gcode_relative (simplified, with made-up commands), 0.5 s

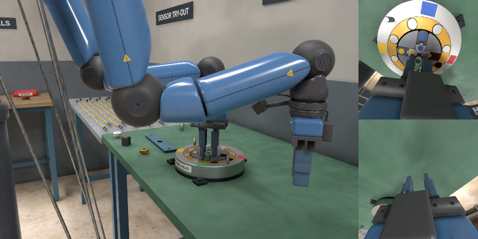R 413 -389 947, 0 0 -100, -78 -63 0, 31. L 410 -102 914, 0 0 -100, 63 -78 0, 21. Base. Camera -86 -719 1188, 53 82 -23, 84 -54 0

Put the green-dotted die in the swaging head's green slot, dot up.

T2 G91 G1 X0.0 Y0.0 Z0.0 A0.0 B0.0 C0.0 S31.4
